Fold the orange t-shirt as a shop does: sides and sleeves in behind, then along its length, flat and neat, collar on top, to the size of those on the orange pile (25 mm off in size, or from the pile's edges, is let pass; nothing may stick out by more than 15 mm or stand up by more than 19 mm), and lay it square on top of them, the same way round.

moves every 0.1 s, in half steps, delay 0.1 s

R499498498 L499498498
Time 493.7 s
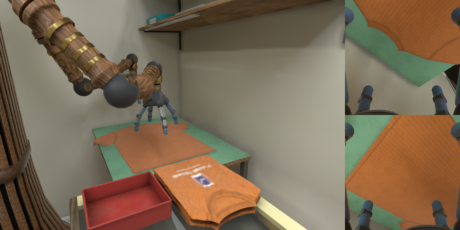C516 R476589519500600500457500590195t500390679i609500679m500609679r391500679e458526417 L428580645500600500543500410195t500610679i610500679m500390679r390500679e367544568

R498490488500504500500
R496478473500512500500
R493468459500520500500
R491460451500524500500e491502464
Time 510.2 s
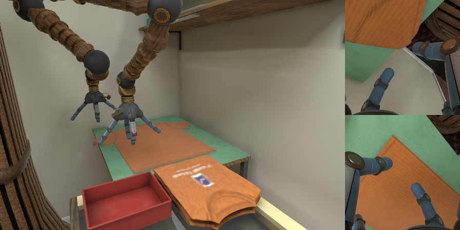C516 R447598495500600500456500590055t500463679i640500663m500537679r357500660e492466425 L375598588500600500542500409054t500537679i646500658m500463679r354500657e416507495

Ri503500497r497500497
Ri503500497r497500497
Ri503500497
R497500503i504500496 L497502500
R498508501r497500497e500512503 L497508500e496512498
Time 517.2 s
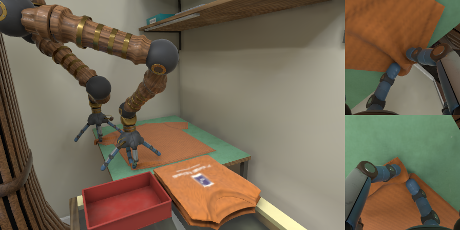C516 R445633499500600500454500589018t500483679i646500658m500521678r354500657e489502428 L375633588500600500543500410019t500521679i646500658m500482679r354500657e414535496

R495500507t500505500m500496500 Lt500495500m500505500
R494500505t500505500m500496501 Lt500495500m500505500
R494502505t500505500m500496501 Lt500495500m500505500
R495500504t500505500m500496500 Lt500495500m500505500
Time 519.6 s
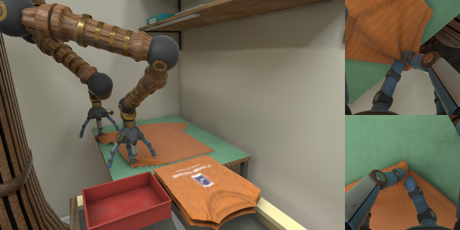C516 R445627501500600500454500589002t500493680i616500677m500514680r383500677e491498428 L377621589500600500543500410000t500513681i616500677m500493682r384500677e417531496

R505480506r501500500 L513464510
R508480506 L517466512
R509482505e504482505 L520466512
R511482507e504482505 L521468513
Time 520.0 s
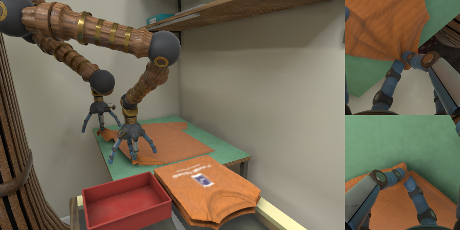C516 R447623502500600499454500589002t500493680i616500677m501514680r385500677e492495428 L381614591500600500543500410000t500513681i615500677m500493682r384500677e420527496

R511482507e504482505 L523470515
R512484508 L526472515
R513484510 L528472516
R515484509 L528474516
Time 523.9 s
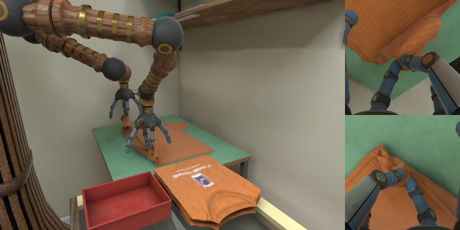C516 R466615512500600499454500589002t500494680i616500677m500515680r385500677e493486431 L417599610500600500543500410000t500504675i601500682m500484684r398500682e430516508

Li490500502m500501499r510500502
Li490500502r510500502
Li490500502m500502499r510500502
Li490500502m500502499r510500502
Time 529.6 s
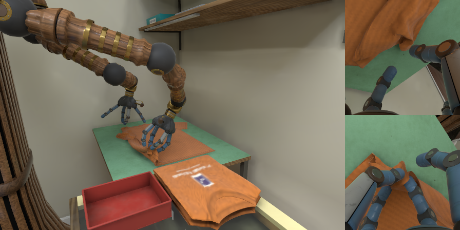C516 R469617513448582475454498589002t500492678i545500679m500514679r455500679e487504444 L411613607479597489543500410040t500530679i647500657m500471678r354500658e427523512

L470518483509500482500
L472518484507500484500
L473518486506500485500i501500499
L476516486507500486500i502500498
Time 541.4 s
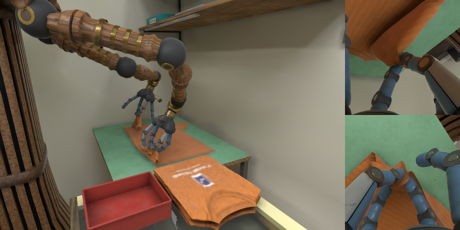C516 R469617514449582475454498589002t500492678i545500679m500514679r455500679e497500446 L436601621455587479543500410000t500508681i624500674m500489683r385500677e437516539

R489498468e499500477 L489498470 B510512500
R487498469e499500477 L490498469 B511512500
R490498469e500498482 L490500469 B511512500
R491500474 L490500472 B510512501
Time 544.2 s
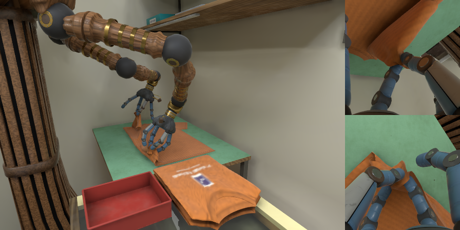C516 R469617514446580473454498589002t500492678i545500679m500514679r455500679e501498449 L435599621454586478543500410000t500508681i624500674m500489683r385500677e437517539

R492498496496500508500 L474488490497500505500e509482498
R489498496495500509500 L473488489497500505500e517466502
R489498496495500509500 L473486489497500505500e512474498
R489498496493500511500 L471484490498500507500e502490496
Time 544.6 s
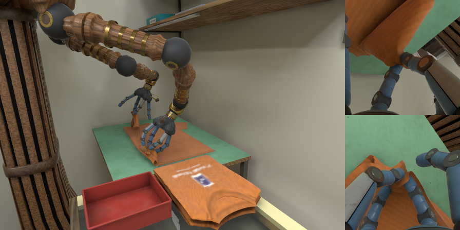C516 R467616512441575471454498589002t500492678i545500679m500514679r455500679e501501450 L429597618451584476544500410000t500508681i624500674m500489683r385500677e439512537

R488498495495500512500 L468486490498500507500
R489498493495500512500 L468486490497500505500
R489500493493500511500 L467486488497500505500
R488498495493500511500 L469484487496500508500
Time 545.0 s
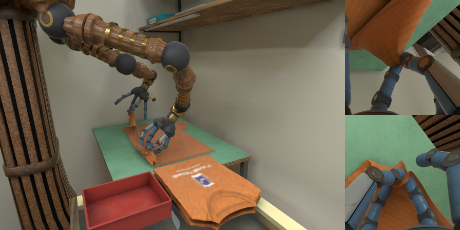C516 R465616511434568468454498589002t500492678i545500679m500514679r455500679e500504452 L423594616448581474543500410000t500508681i624500674m500489683r385500677e438512535

R488498495495500512500 L470484489496500508500e509480498
R489498496496502511500 L471486490497500505500e517464502
R491498495495500509500 L471486490497500505500e512472498
R491498495495500509500 L473486489498502507500e502490496
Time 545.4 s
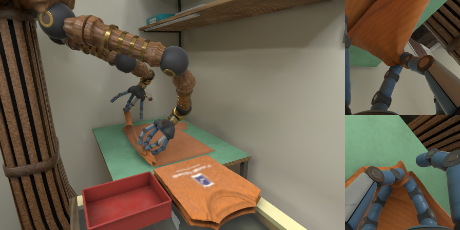C516 R463616510429561466455497589002t500492678i545500679m500514679r455500679e499508453 L417591613444578473544500410000t500508681i624500674m500489683r385500677e439507533

R489500496495500509500 L474488490498502507500
R491500495496500508500 L475488492497500505500
R492498496495500507500 L479490494
R493498498497500505500 L483492496500500503500
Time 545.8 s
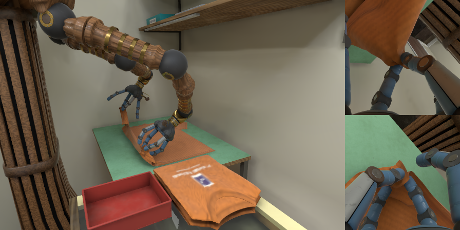C516 R461616508425555464455497589002t500492678i545500679m500514679r455500679e498510455 L412588611441575472543500410000t500508681i624500674m500489683r385500677e439507531

L490496498500500503500
L494498499
hold
R497498500
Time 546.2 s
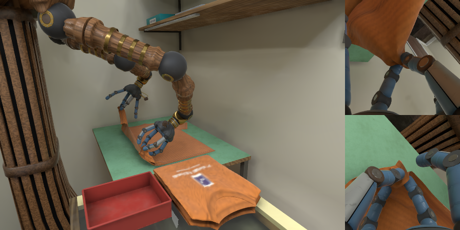C516 R461616508424553464455497589002t500492678i545500679m500514679r455500679e497511455 L410587610440575471543500410000t500508681i624500674m500489683r385500677e438507531

hold
hold
hold
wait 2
R501500502 L505506506
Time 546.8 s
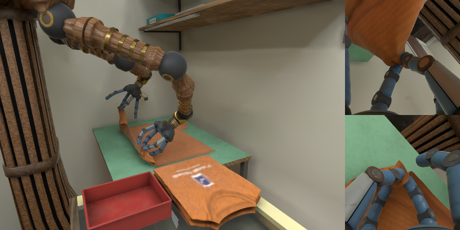C516 R461616508424553464455497589002t500492678i545500679m500514679r455500679e497511455 L410587610440574471543500410000t500508681i624500674m500489683r385500677e438507531

R504500505 L513512510
R508502506e501502517 L519516513
R508502506e502502519 L523518515
R508502506 L524518514
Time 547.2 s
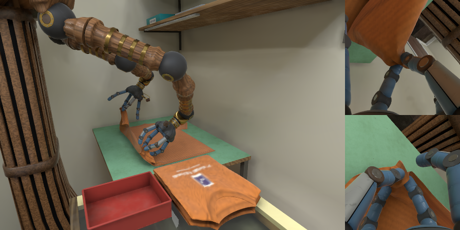C516 R463616509424553464455497589002t500492678i545500679m500514679r455500679e498511457 L415591613439574471543500410000t500508681i624500674m500489683r385500677e439509535

R509502505 L524518514
R509502505 L526520515
R508502506 L527524517
R509504508 L527524517e508504532
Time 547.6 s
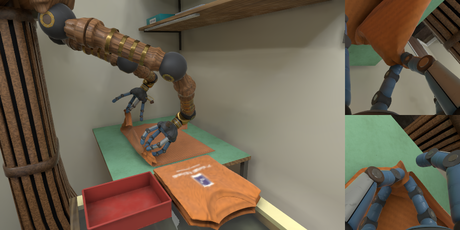C516 R465617510424553464455497589002t500492678i545500679m500514679r455500679e497512459 L421595616439574471543500410000t500508681i624500674m500489683r385500677e440511540

R511504507 L528524516500500497500e508502532
R511504507 L528526516e507506531
R511506507 L527526517502500496500e507508531
R508506506 L528524516
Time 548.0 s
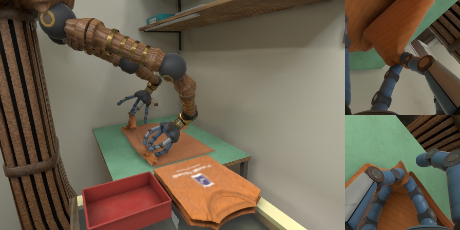C516 R468618512423553464455497589002t500492678i545500679m500514679r455500679e497513461 L428601619440575472543500410000t500508681i624500674m500489683r385500677e442512546

R509504505 L526522515
R509504505 L524524514500500497500
R509504505 L523524515502500496500
R507506505 L521522513
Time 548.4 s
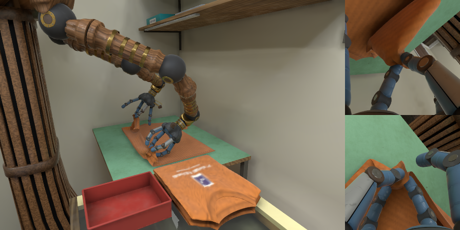C516 R471620513423553464455497589002t500492678i545500679m500514679r455500679e497514464 L434606622441576472543500410000t500508681i624500674m500489683r385500677e442514551

R507506505 L520520512
R505504503 L517518512500500497500
R504502505 L515514511
L508508506500500497500
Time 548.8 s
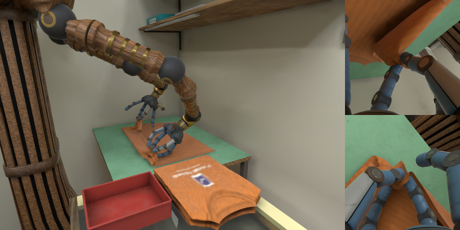C516 R473621514424553464455497589002t500492678i545500679m500514679r455500679e496515465 L439611625441576472543500410000t500508681i624500674m500489683r385500677e442515556

hold
hold
hold
hold
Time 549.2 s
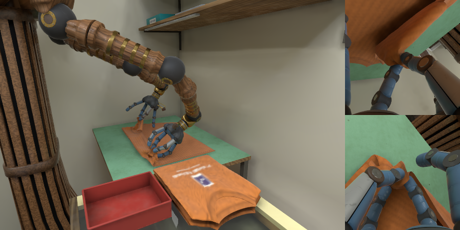C516 R473621514424553464455497589002t500492678i545500679m500514679r455500679e496515466 L439611625442577472543500410000t500508681i624500674m500489683r385500677e442515556

hold
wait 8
R498500501 L500500503504496502500
L501502504507490505500
R501500502 L504502505511488507500
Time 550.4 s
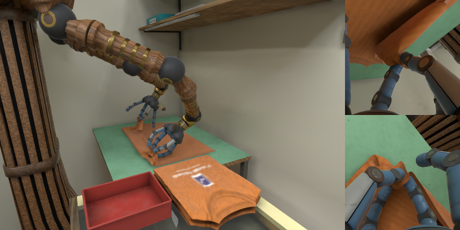C516 R473621514424553464455497589002t500492678i545500679m500514679r455500679e496516466 L439611625442577473545502411000t500508681i624500674m500489683r385500677e442516557

L505504506511486507500e502500519
R501498502 L507504505512484508500e503500523
R503498503 L507502505513482510500
R503500503 L507502505515482509500
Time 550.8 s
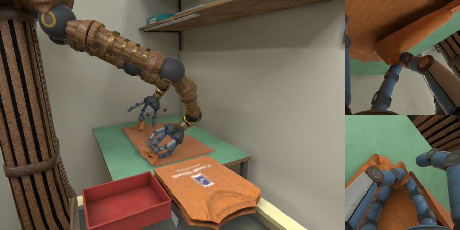C516 R474622514424553464455497589002t500492678i545500679m500514679r455500679e496516467 L441612626440575473554513417000t500508681i624500674m500489683r385500677e443516559

R501500502 L508504506515480509500
R501500502e498502517 L509504508515480509500
R503500503e498502520 L509504508516480510500
R504500505e497504518 L509504508516480510500
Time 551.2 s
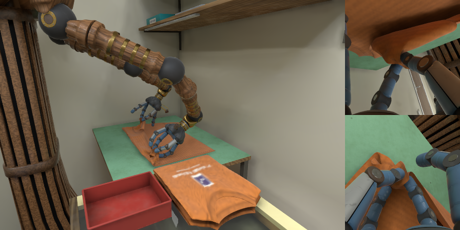C516 R475622515424553464455497589002t500492678i545500679m500514679r455500679e496516468 L444613628438573472565529430000t500508681i624500674m501489683r385500677e442518563

R503500503 L508504506516480510500
R503500500 L508504506516480510500
R503500500 L506504508515480509500
R503498503 L506504508515480509500
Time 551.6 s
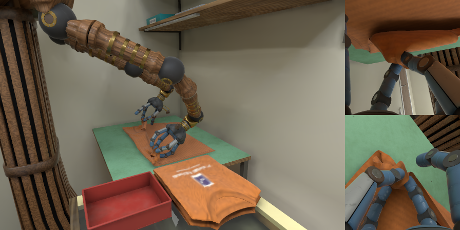C516 R476622515424553464455497589002t500492678i545500679m500514680r455500679e496516469 L446614629436572471571540443000t500508681i624500674m501489683r385500677e442519568

R503498503 L506504508513482510500
R501500502 L507504505512484508500
R501500502 L505502503511484507500
L504502505509486505500
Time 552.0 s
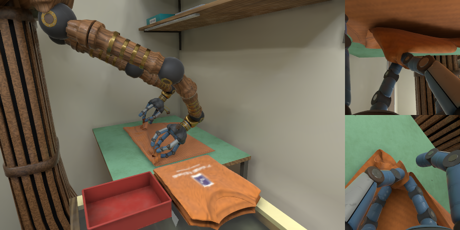C516 R477623515424553464455497589002t500492678i545500679m500514680r455500679e495516470 L448615630435570470575551457000t500508681i624500674m501489683r385500677e442520573

R501498502 L504502505508490504500
hold
L498498501503498500500
hold
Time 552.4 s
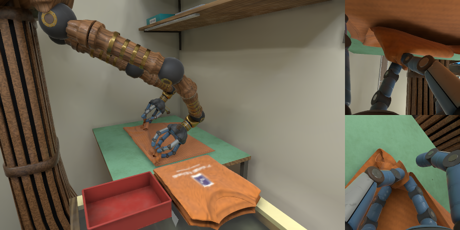C516 R478623516424553464455497589002t500492678i545500679m500514680r455500679e495516470 L449616631435570469576555465000t500508681i624500674m501489683r385500677e441520574

hold
hold
hold
L494496499
R492494499 L485488494e505492496
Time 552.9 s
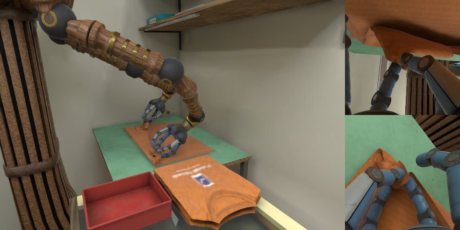C516 R478623516424553464455497589002t500492678i545500679m500514680r455500679e495516470 L449615631435570470576555465000t500508681i624500674m501489683r385500677e441520574

R486490496 L475476489
R484488493 L469468484
R484488493 L463466484
R482488494 L459466482e511472470
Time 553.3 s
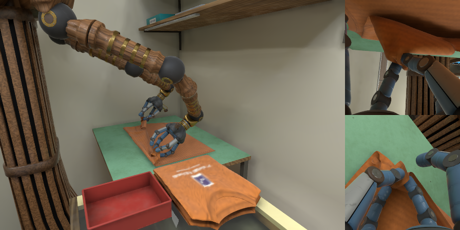C516 R475621514424554464455497589002t500492678i545500679m500514680r455500679e496515467 L443609627436570470576554465000t500508681i624500674m501489683r385500677e442518564

R481486492 L458466480e516462472
R481486492 L457464479e508474465
R479488494 L454464478e499488462
R478490492 L451464475e497492461
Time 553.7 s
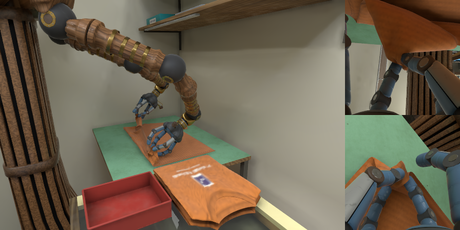C516 R471618513424554464455497589002t500492678i545500679m500514680r455500679e497513463 L432601622436571470576554465000t500508681i624500674m501489683r385500677e444511554

R477490491 L450466474e495494463
R477490491 L448470475e495494465
R477492491 L450472477
R478492492e502496496 L450472477
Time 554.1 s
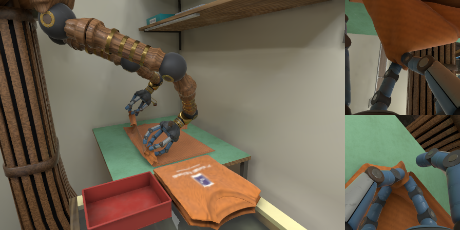C516 R467617511424554464455497589002t500492678i545500679m500514680r455500679e497512459 L423595617436570470576554465000t500508681i624500674m501489683r385500677e442509544

R478492492e502496496 L451474478
R481494492e501498494 L454478478
R481496492e499502496 L457480479
R482496494 L461484481
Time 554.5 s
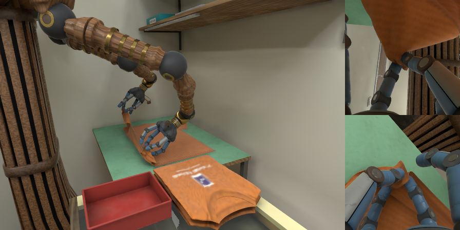C516 R463616509424553464455497589002t500492678i545500679m500514680r455500679e498511457 L413590612436570470576555465000t500508681i624500674m501489683r385500677e440508536

R485496494 L466488484
L480492491
R494498499 L492496499498500501500
hold
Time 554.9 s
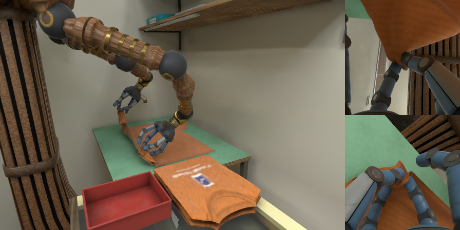C516 R461615508424553464455497589002t500492678i545500679m500514680r455500679e498511455 L409589610435570470576555465000t500508681i624500674m501489683r385500677e439508533

L498500501
hold
hold
hold
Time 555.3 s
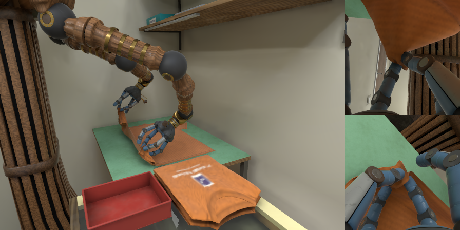C516 R461616508424553464455497589002t500492678i545500679m500514680r455500679e498511455 L409589610435570469576555465000t500508681i624500674m501489683r385500677e439508533

hold
R498498501
hold
hold
R501500502 L504506505
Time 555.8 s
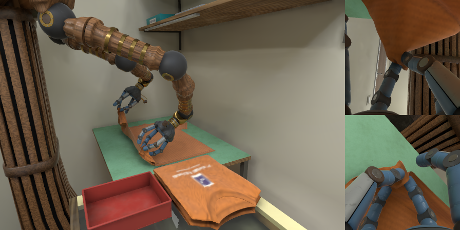C516 R461615508424553464455497589002t500492678i545500679m500514680r455500679e498511455 L409589610435570469576555465000t500508681i624500674m501489683r385500677e439508533

R505500503 L515512509
R508502506 L523516512
R509502508 L524518514
R511502507 L526520515
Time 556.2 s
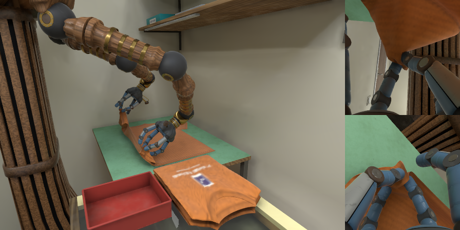C516 R463616509424553464455497589002t500492678i545500679m500514680r455500679e497511457 L414592612435569469576555465000t500508681i624500674m501489683r385500677e440509537

R511504507 L528522516e510504531
R512504508 L528524516e510506534
R512504508 L528526516e508506532
R512504508 L530528517
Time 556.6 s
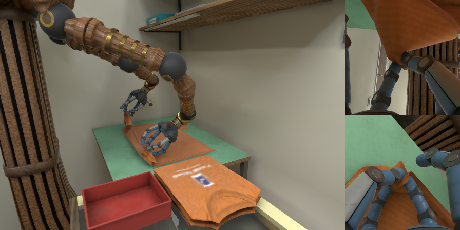C516 R466617510424553464455497589002t500492678i545500679m500514680r455500679e497512459 L420597615435569469575555465000t500508681i624500674m501489683r385500677e441511543

R512506508 L532528517
R514506507 L532528517
R512506505e499504524 L530528517
R511506507 L528530516
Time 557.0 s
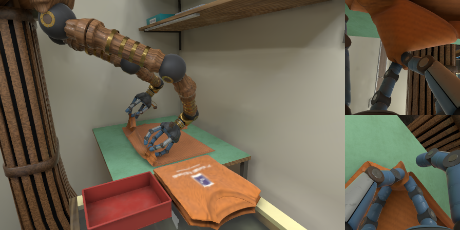C516 R470619512423553464456497590002t500492678i545500679m500514680r455500679e497513463 L428603618435569469575555464000t500508681i624500674m501489683r385500677e442513550

R512508508 L528530516
R511508507 L528528516
R511506507 L527526514
R509506505 L523526515e503506542
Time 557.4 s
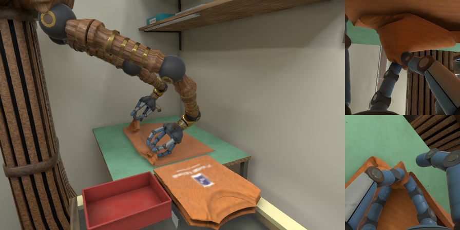C516 R473621513423553464455497589002t500492678i545500679m500514680r455500679e496515466 L435610622435569469575555465000t500508681i624500674m501489683r385500677e442516558

R509506505 L521524513
R507506505 L520522512
R504506505 L516518510
R501502504 L508510506
